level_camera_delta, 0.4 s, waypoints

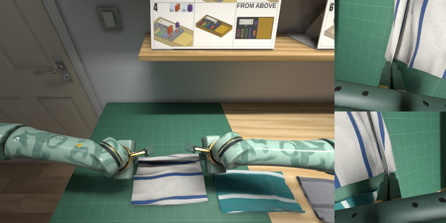R 134 495 280, -13 89 43, -5 -44 89, 2. L -122 496 264, 9 90 44, 2 44 -90, 2. Base. Head 0 43. Camera 1369, 0 68 73, 100 0 0

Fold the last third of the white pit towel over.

R500510450512499503501 L500510450513501499501 B500500500 E501504
